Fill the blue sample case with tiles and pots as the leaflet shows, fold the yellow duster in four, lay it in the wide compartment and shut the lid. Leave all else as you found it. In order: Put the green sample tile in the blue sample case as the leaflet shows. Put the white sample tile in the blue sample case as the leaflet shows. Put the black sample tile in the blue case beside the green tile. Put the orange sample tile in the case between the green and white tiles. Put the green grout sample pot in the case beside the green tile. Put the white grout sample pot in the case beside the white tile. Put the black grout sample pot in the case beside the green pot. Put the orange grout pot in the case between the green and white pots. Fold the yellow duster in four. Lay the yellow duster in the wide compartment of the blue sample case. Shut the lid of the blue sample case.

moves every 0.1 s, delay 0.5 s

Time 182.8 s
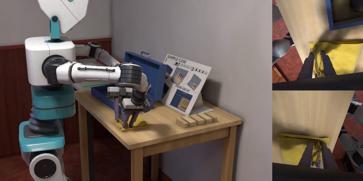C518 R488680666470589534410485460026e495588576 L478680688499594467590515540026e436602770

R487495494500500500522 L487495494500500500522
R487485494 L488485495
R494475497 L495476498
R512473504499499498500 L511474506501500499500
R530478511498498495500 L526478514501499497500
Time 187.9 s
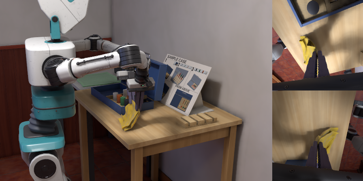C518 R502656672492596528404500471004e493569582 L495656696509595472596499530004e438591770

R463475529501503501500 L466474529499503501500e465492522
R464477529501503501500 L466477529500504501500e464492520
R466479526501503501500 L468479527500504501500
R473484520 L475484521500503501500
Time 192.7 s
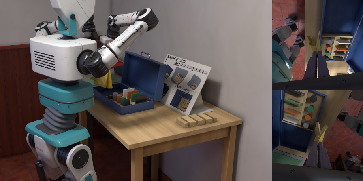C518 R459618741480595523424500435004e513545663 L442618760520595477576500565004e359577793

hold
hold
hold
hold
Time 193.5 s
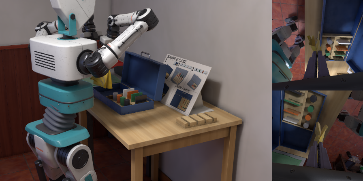C518 R459618741480595523424500435004e513545663 L442618760520595477576500565004e359577793

hold
hold
R495501508500502499500 L497501509501502499500
R490503517501504499500 L493503520501504499500
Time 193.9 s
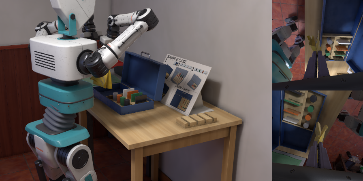C518 R459618741480595523424500435004e513545663 L442618760520595477576500565004e359577793

R483506529502507498500 L488505534501507498500
R479509538502509497500 L485508544502509497500
R477516541503509496500 L483516546503508496500
R479524540503508497500 L484524544503507497500
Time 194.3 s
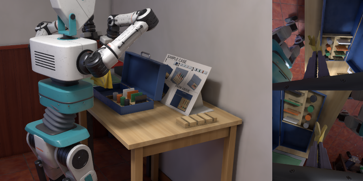C518 R459618741480595523424500435004e513545663 L442618760520595477576500565004e359577793

R484531537503506497500 L488532540503506497500
R493536533502504498500e476514529 L496536535502504498500
R507535527501502499500 L509534528502502499500
R522532521 L523531521e520506506
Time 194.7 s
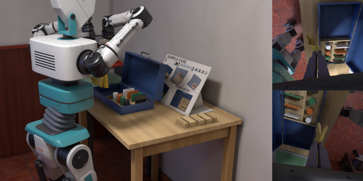C518 R452620753485595527418504442004e504543674 L438620773521595476582496557004e353581792

R530531517 L530530517e526506507
R531530516 L530530516e527507506
R528530516 L527529516e525508504
R526529515 L526528515
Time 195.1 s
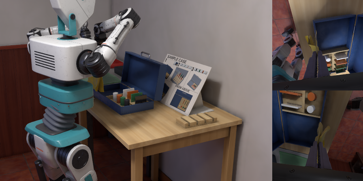C518 R445633769493595530414509450004e491547689 L433633791523595477586491550004e346587791

R525529514 L526529514
R525529514 L525530514
R524529513 L524529514
R523528512 L523527513
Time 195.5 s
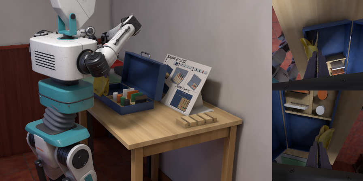C518 R456646777493595531414509451004e494557694 L444647799522595477587491549004e357591794

R519524511 L519523511
R516520509501501499500 L515520509
R514518508 L514518508
R514518508 L514518507
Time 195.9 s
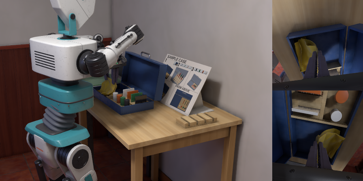C518 R467659784493595531414509451004e497569697 L455659806522595477587491549004e369595795

R513517507 L513516507
R510514506 L510514507
R506508504 L506508504
R502503501500500500500 L502503501
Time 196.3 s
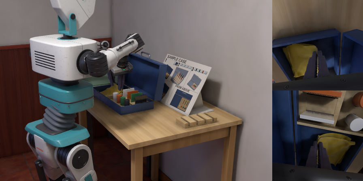C518 R476670789493595531413510451004e498579699 L463670810523595478587491549004e380600794

hold
hold
R500501499500500500531 L500500500500500499531
hold
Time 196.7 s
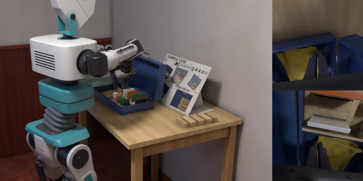C518 R481677792493595531413510451004e497587701 L469677813523595478587491549004e388603791

L500500500500500500500
hold
hold
hold
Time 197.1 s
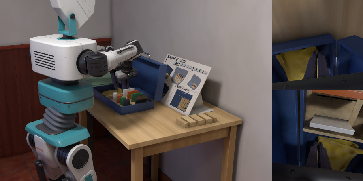C518 R481678792493595532413510451004e497588701 L469678814523595478587490549004e389604791

R500498500 L500498500
R500492501 L501492500
R500485501 L500486500
R499479499 L499479500
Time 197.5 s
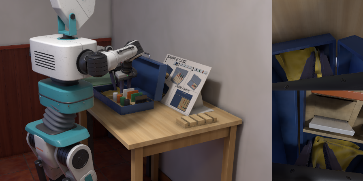C518 R482678792493595532413510451035e497588701 L469678814523595478587490549026e389604791

R498474498 L498474500
R497469497499500500500 L496469499
R495467495 L493467498501500501500
R495472495 L493472498
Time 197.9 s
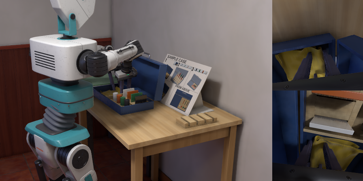C518 R481677792493595532413510451035e497587701 L469677814523595478587490549035e389603791

R497480497499500499500 L495481499
R498491499 L498491499
hold
hold
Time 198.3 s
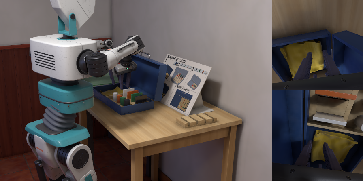C518 R481666791493595531413510451035e498580699 L468666813523595478586490549035e386598793

hold
hold
hold
R500501499
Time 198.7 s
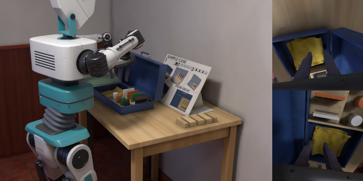C518 R479657790494595530413510451035e498574698 L466657813523595479587490549035e383594793

hold
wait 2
R504499492500499500524 L500490500500500500493
R509497482499497500500 L500479500
R515495469498494499500 L500464499
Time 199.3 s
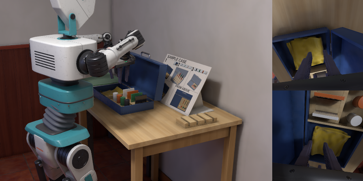C518 R479657790494595530413510451035e498574698 L466657813523595479587490549035e384594793

R519495459497492498500e525481472 L502454499501500500500
R521495453496491498500 L509450496503500499500e508474498
R522494452496491498500 L518453492505499498500e511473496
R523494451496491498500 L530461486508498496500
R523494451496490498500 L538469483510498495500
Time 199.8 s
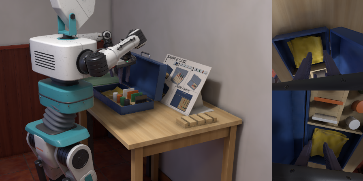C518 R481656786494595530414510449035e502572695 L466652813523595479587490549035e384592794

R522493451496490498500 L543472481512498495500
R522494451495491498500 L544474481512498494500
R523494452495491498500e514493461 L544475480512498494500
R523494452496491498500e512494460 L543475481512497494500
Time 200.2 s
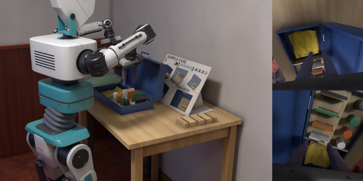C518 R490654767494597525422511438059e513564681 L470632811525595483586486549028e386582793

R523494451496491498500e511497458 L543475481512497494500
R523494451496491498500e509499458 L540476482511498494500
R523494451495491497500 L531481486509499495500
R523494452496491497500 L521487491507499497500
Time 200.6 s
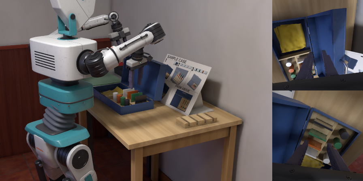C518 R499651746493598519432510427059e522561664 L488619803532595500583472548028e395575789

R523494452496491498500 L511493496
R523494451495491498500e504517455 L504498498501500499500
R523494452495491497500e501518457
R523494452496491498500
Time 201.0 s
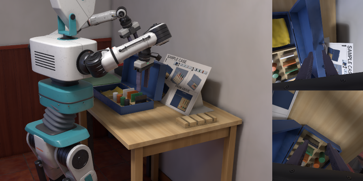C518 R509648724494599513443508418059e527559645 L506609795539590518578457545028e407568781

R523493453496491498500e496521460
R522494455496492498500
R517496465496494498500
R512497477497495498500
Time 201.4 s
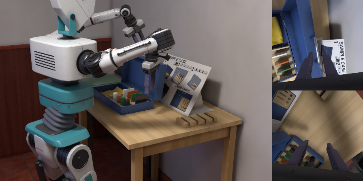C518 R519646703496600508455505411059e529564625 L512605792542588524577452543028e412565777

R507498489 L500500501
hold
hold
hold
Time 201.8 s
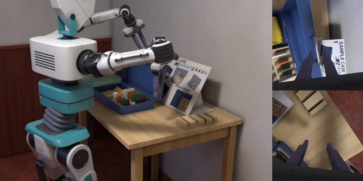C518 R529643683498600503468502405059e527573606 L512605792542588524576452543028e411565778

L504509503500500500496
L509519505
L511524507
L510522507
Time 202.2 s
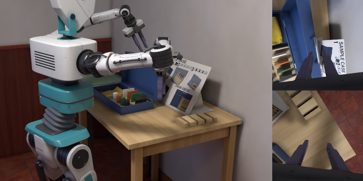C518 R532642677500600500472500404059e526575601 L512605792542588524576452543028e411566778

L506513503
L502504501
hold
L500500500500500500476
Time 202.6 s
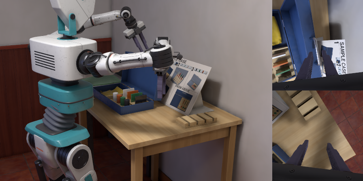C518 R532642677500600500472500404059e526575602 L514609793542588524577452543024e413568778

hold
hold
hold
hold
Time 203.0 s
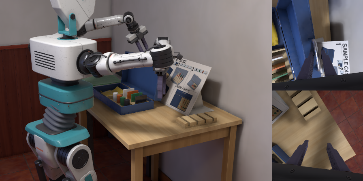C518 R532642677500600500472500404059e526575602 L517615795542588524577452543024e415571777

hold
L501499501
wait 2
L492497496499499500500
L482494490499499502500
